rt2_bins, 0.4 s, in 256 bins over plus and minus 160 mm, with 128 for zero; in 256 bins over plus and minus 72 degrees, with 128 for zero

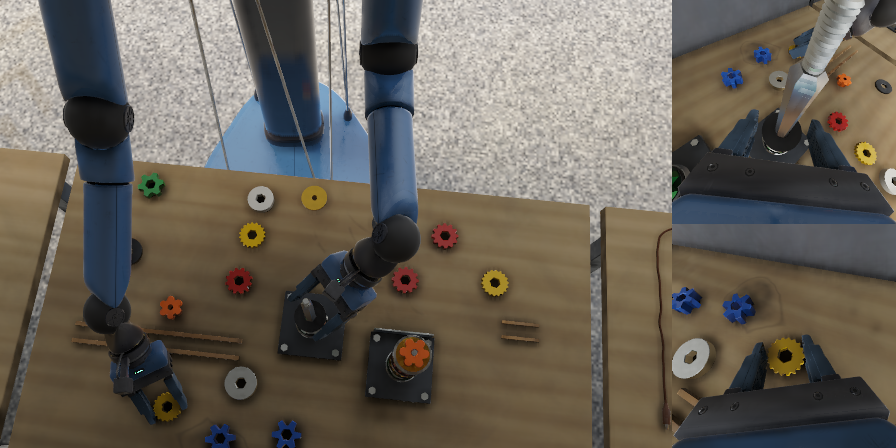R 699 -192 20, 68 30 -67, 41 -91 0, 50. L 553 75 126, 40 -63 -67, -85 -53 -1, 69. Base. Camera 733 128 1220, -30 0 -95, 2 100 -1

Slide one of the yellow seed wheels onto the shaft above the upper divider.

0 125 133 156 128 128 129 146 117 146 142 128 128 128 68 128 128 128
